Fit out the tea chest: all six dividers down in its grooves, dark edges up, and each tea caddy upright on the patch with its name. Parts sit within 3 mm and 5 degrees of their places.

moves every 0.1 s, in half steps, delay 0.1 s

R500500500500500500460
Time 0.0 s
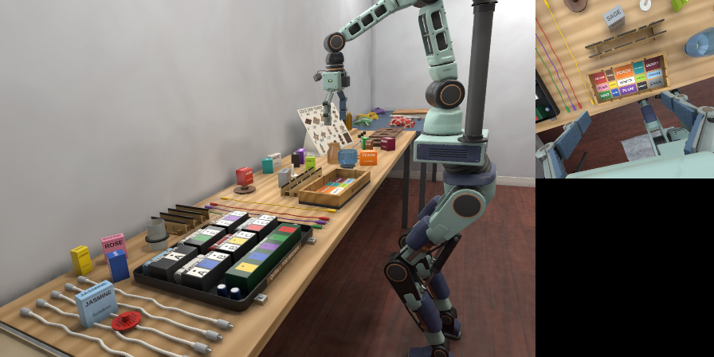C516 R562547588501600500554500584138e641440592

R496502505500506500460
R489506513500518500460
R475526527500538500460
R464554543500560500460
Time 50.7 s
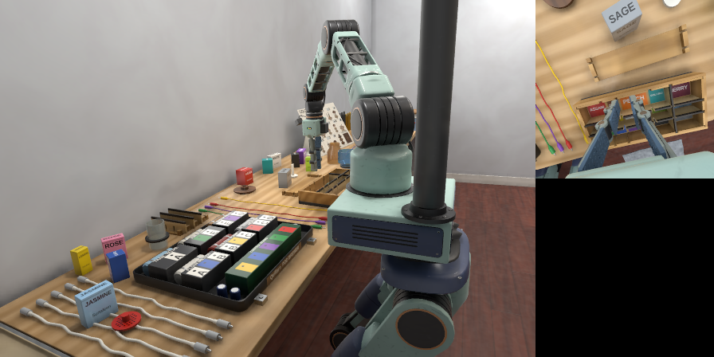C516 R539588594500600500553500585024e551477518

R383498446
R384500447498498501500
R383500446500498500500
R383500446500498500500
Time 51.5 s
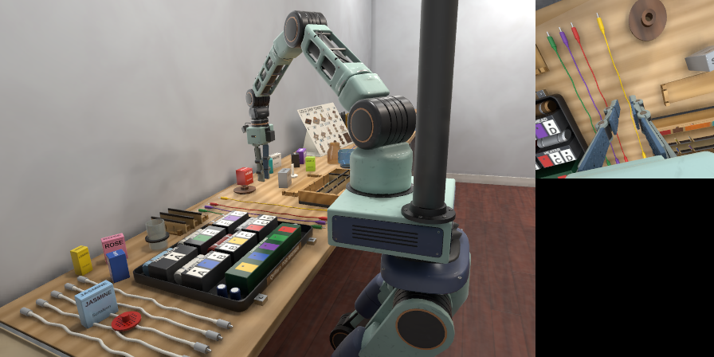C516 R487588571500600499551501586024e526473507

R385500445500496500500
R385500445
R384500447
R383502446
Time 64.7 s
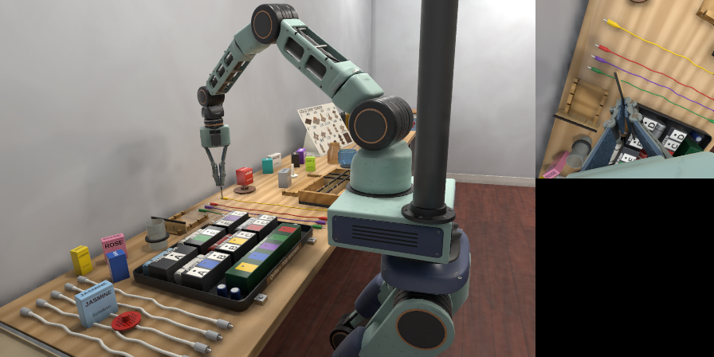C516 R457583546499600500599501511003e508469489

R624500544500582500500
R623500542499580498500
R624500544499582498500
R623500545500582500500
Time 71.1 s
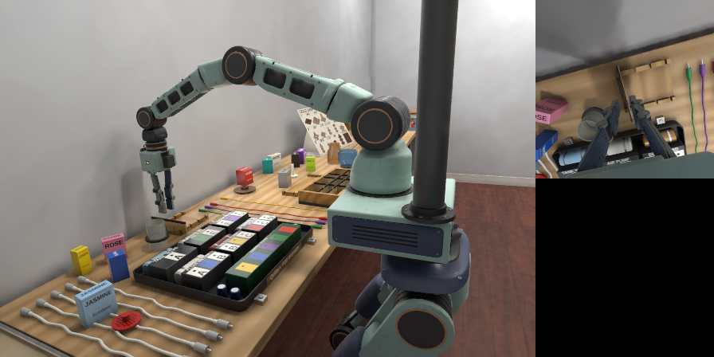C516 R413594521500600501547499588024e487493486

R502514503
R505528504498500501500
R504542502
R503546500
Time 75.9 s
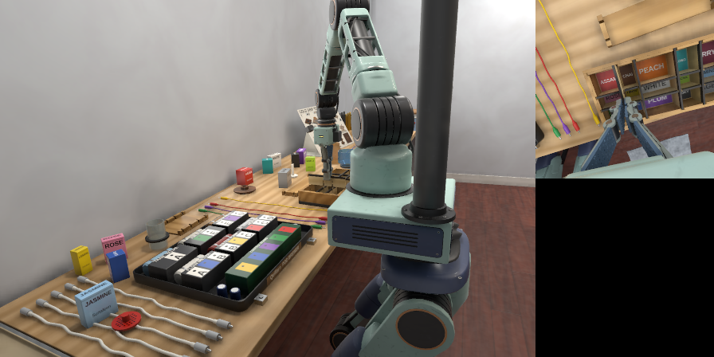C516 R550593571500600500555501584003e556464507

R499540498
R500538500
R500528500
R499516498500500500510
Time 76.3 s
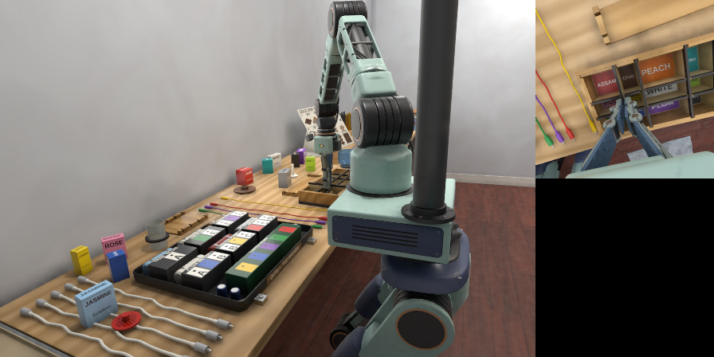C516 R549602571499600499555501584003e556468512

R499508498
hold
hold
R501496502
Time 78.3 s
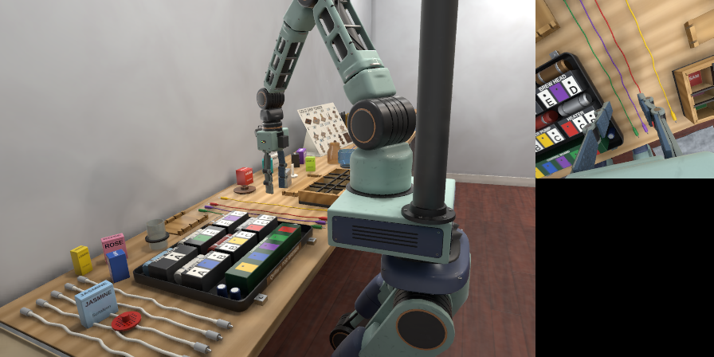C516 R499587532500600500564500577058e533452485

R400500421500508503500
R401500423498506501500
R400500421498506501500
R403500422498506501500
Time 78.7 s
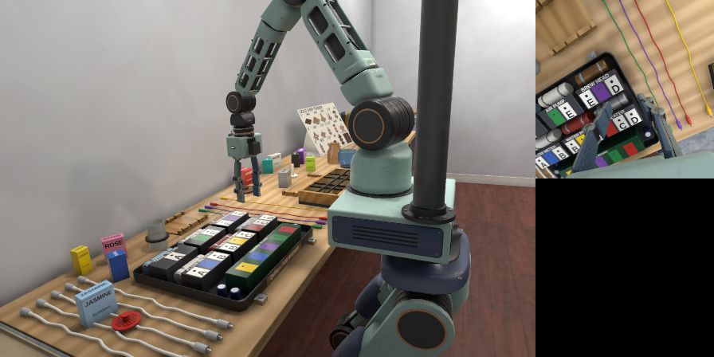C516 R477587515500600500568500573058e523452478

R403500422500506500500
R400500421501508502500
R400502421500508503500
R400500421498506501500
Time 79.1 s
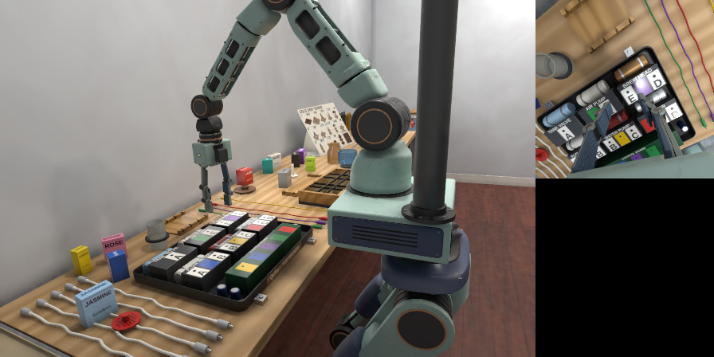C516 R455587498500600500572499569058e512456471

R404500423498506501500
R403500422500506503500
R401500423500506503500
R401500423500506500500
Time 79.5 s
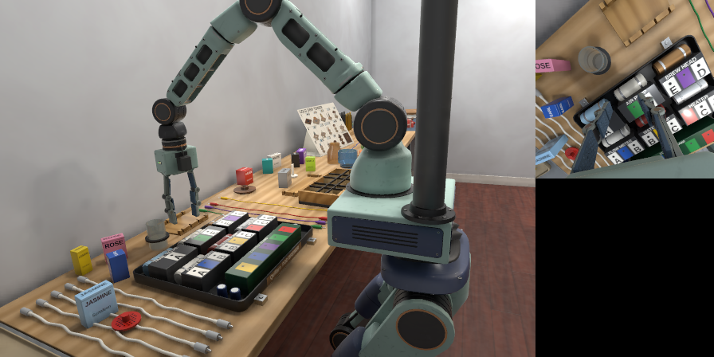C516 R434587482500600500575500566058e500462463

R403500422500506500500
R402500420500506503500
R410500429500506503500
R420500439500506503500
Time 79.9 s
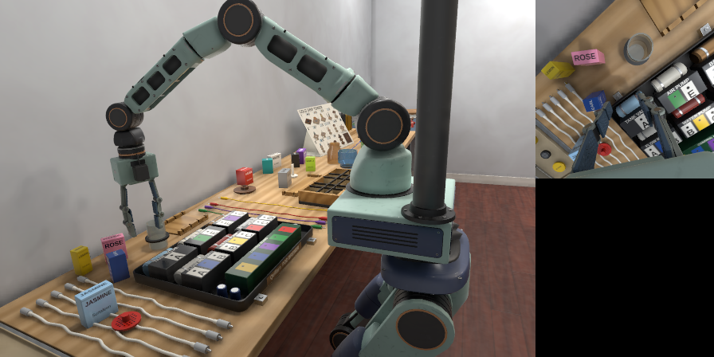C516 R412587465501600500578499562058e488474455

R444502456
R466502473500502503500
R485500489
hold
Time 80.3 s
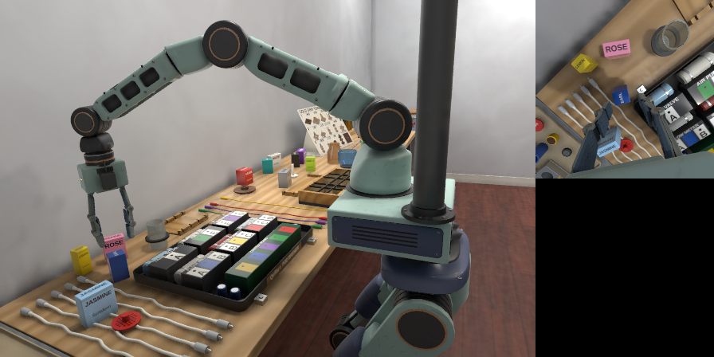C516 R399587455500600500580500560058e480484450

hold
hold
R496514501500502500500
R493532500499502498500
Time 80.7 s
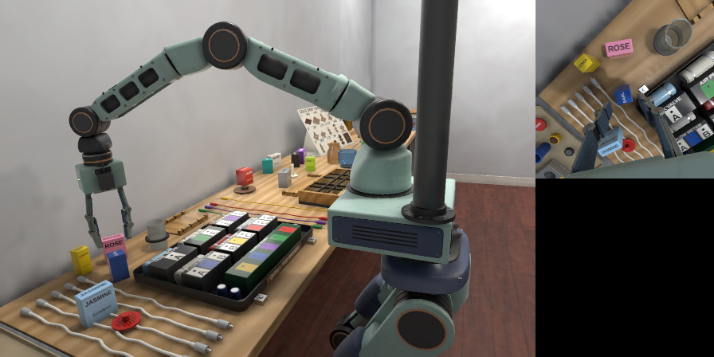C516 R399587454499600500580500559058e480484450

R496546501
R498548501
R500538500
R500528500500500500475
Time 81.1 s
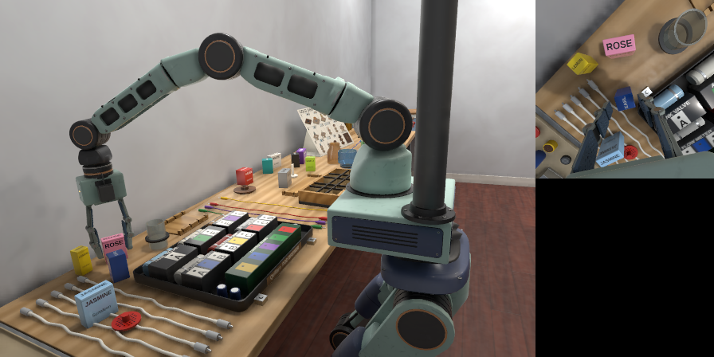C516 R398596454500600500581500559058e477490450

R500514500
hold
hold
hold
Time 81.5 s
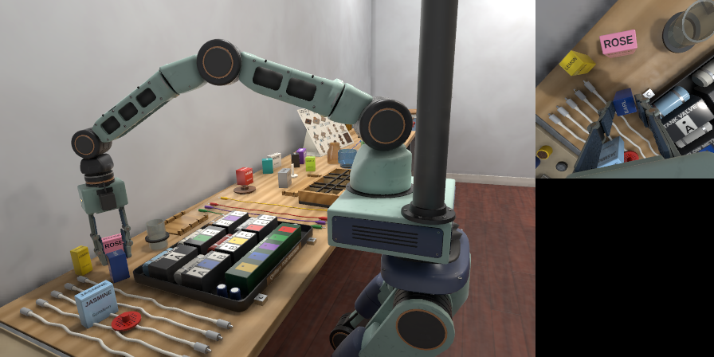C516 R398599454500600500581500559040e476492450

hold
R500496500501500502493
R500482500501500502504
R500462500500500500500
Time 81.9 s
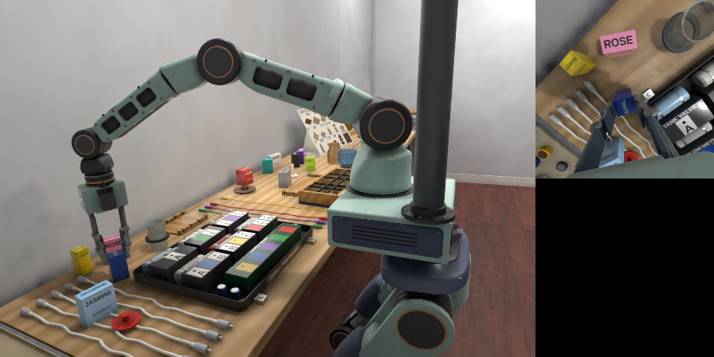C516 R398599454500600500581500559039e477491450

R500432500
R504408502
R518408512500504500500
R535428525499508498500
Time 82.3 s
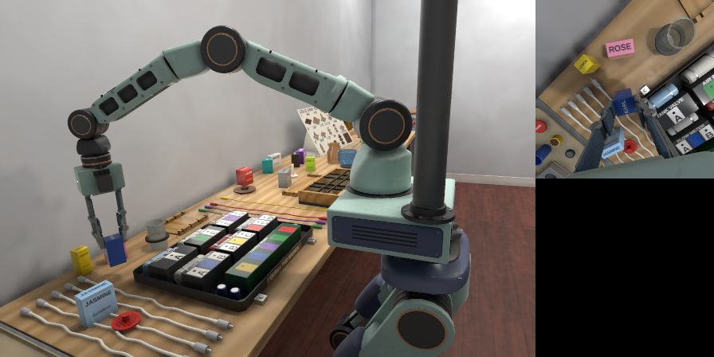C516 R398586455500600500581500559039e480484450

R558458544499512498500
R582484560499518498500
R597496571500522500500
R602498575502522499500e561440530
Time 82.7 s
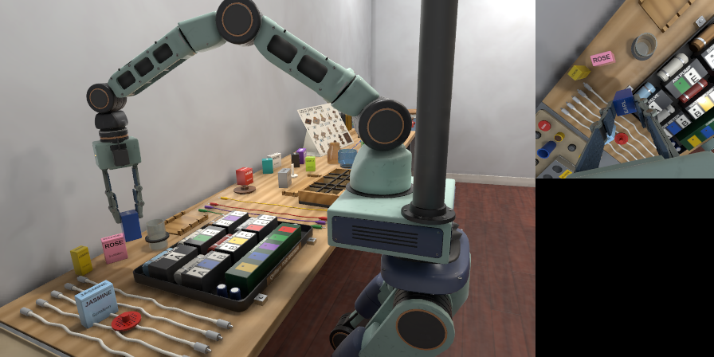C516 R410575463499600499586501551039e490470453

R603500576500522497500
R602500575500522497500
R605500575500522497500
R605500575499522498500
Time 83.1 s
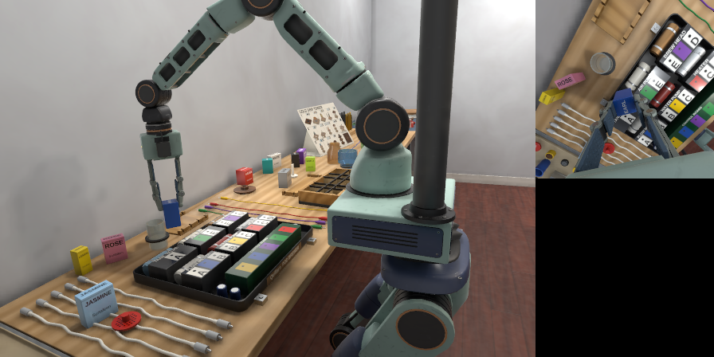C516 R432575479499600500593501536039e504458459

R603500576499522498500
R605500575500522497500
R604498574502522499500
R603498576502522499500
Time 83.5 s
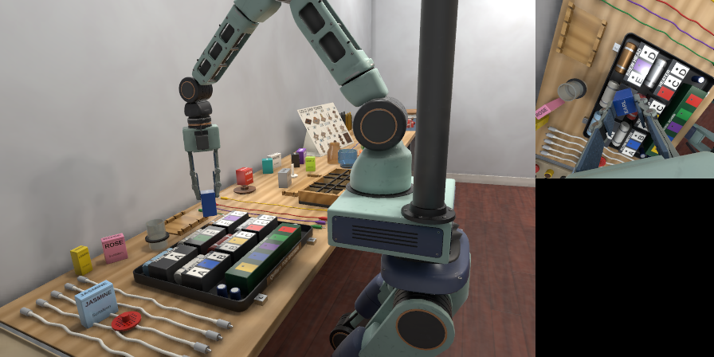C516 R455575495500600499598501520039e516451463

R604500578499522498500
R603500576499522498500
R605500575500522497500
R604500574502522499500
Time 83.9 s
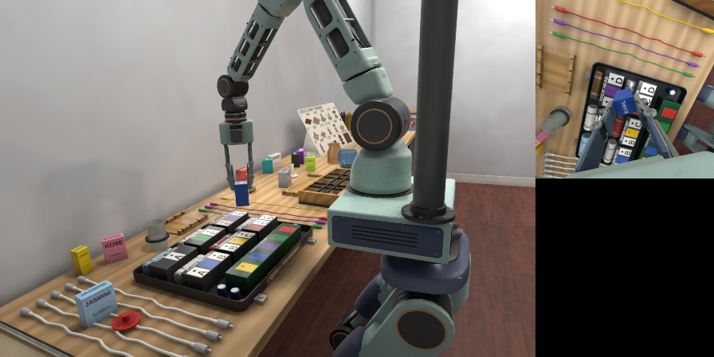C516 R478575512499600499600501503039e526447467

R605500575502522499500
R606498577502522499500
R605500575500522497500
R602500575500522497500
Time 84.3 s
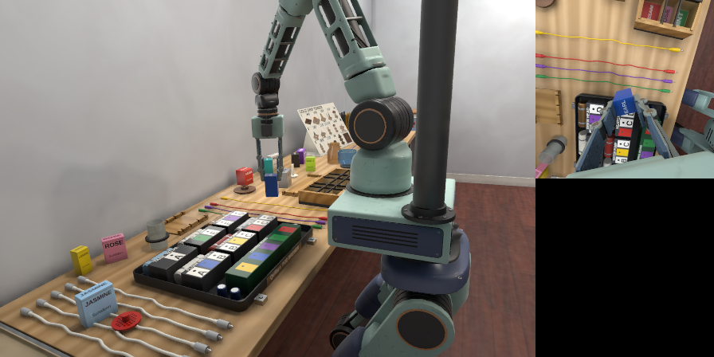C516 R498575526499600500599501488039e533446471

R603500576502522499500
R604500574502522499500
R604500574500522500500
R603500576500522500500
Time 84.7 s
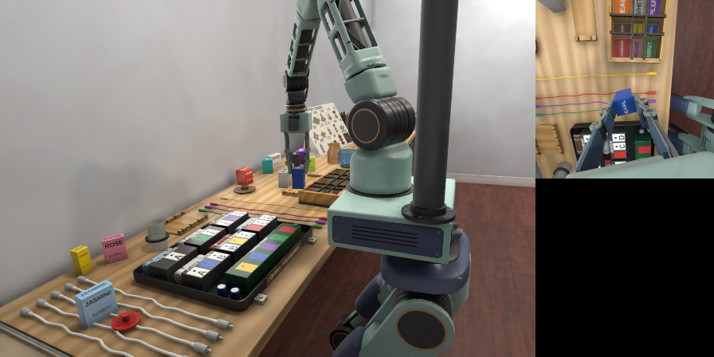C516 R524575544500600500595500470039e537448479

R604500574502520499500
R604502574502522499500
R595514568502520499500
R586528562502518499500
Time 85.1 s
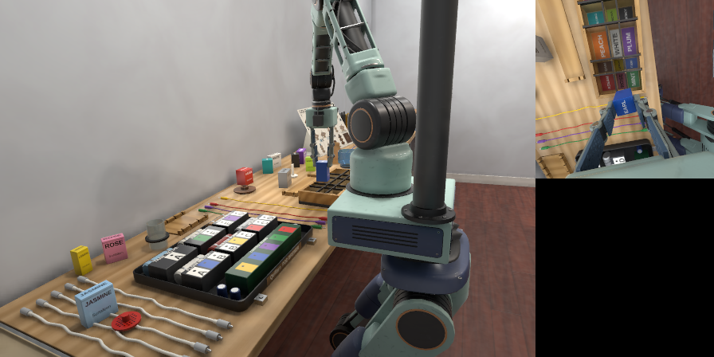C516 R546575560499600499589500455039e542452490

R561538545502512499500
R537536528502508499500
R515522511
hold
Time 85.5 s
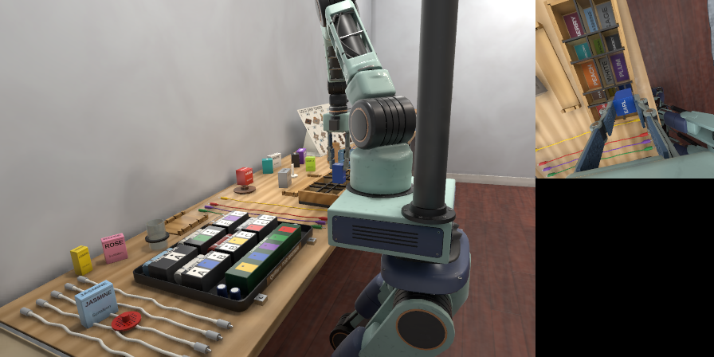C516 R560583570499600499584500446039e546460502

hold
hold
R500512500
R500526500
